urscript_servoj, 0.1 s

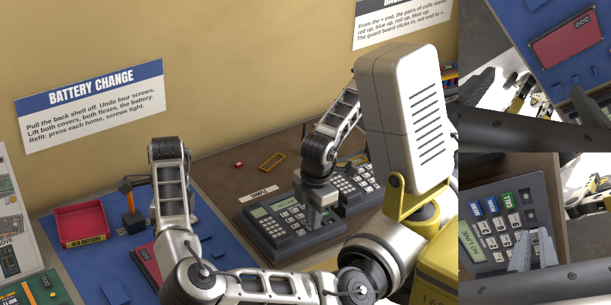R joints 116 26 -104 126 -72 75 24, 299 -57 53, 0 0 -100, -94 34 0, 13. L joints 132 56 -110 100 -65 101 -111, 410 280 186, 0 0 -100, 45 -89 0, 110. Torso joints 221. Base. Camera -405 1052 1235, 52 -61 -60, -77 -64 -1
servoj([2.0244, 0.4619, -1.8170, 2.1936, -1.2551, 1.3164, 0.4206]) # right
rq_move(226) # right
servoj([2.3013, 0.9729, -1.9169, 1.7452, -1.1324, 1.7658, -1.9296]) # left
rq_move(0) # left
set_torso([0.221])
set_base([0.000, 0.000, 0.0000])

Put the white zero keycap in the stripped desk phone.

servoj([2.0138, 0.4624, -1.8284, 2.2009, -1.2738, 1.3064, 0.4271]) # right
rq_move(202) # right
set_base([0.000, 0.000, -0.0001])
